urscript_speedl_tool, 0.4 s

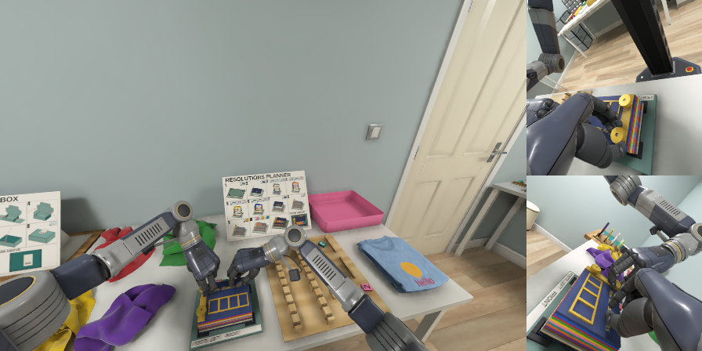R -84 532 362, -43 90 -8, -88 -44 -18, 0, tips 15 39 123, 16 59 125, 6 44 74, -10 40 66, -22 39 59. L -183 529 351, 0 100 0, -76 0 65, 21, tips 15 -28 124, 24 -64 125, 7 -64 125, -10 -42 56, -22 -42 51. Base. Head -12 24. Camera 616, 0 41 91, 100 0 0

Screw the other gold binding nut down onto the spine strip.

speedl(in_tool([0.000, 0.002, 0.001, 0.00, 0.00, 0.00]), a=5) # right
rq_move(181) # right
set_thumb([-0.002, -0.004, -0.001]) # right
set_index([0.000, 0.000, 0.000]) # right
set_middle([0.000, 0.000, 0.000]) # right
set_ring([0.000, 0.000, 0.000]) # right
set_little([0.000, 0.000, 0.000]) # right
speedl(in_tool([0.001, 0.001, 0.000, 0.00, 0.00, -2.01]), a=5) # left
rq_move(180) # left
set_thumb([-0.001, 0.008, 0.001]) # left
set_index([0.001, -0.008, 0.000]) # left
set_middle([0.000, -0.009, 0.000]) # left
set_ring([0.001, 0.003, 0.003]) # left
set_little([0.000, 0.000, 0.000]) # left
set_base([0.000, 0.000, 0.000])
set_head([0.00, 0.00])
